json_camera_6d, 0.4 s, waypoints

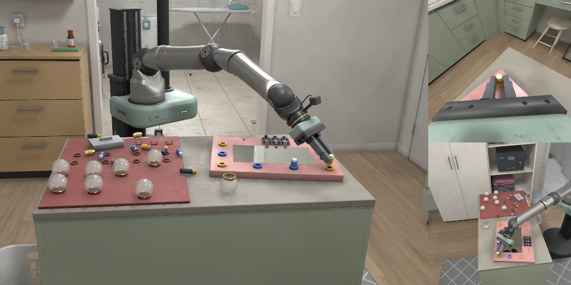R 327 40 1334, 58 79 -21, -63 27 -73, 16. Base. Camera 563, 3 -94 -35
{"arm": {"position": [0.327, 0.040, 1.334], "rotation": [0.518, -0.559, -0.647, -0.627, 0.266, -0.732], "gripper": 0.016}, "base": [0.000, 0.000, 0.000]}

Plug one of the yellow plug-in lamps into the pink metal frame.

{"arm": {"position": [0.328, 0.042, 1.334], "rotation": [0.428, -0.664, -0.613, -0.626, 0.272, -0.731], "gripper": 0.000}, "base": [0.000, 0.000, 0.000]}
